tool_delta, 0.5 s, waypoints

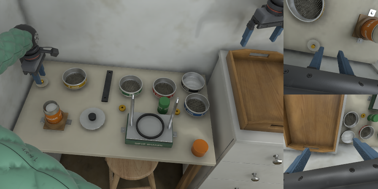R 448 561 682, 0 100 0, -96 0 -28, 110. L -361 802 672, 0 100 -1, -8 0 -100, 36. Base. Camera 1709, 5 80 60, 100 -7 0

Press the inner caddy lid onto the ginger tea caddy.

R500500500 L463435569500500500499 B500500500
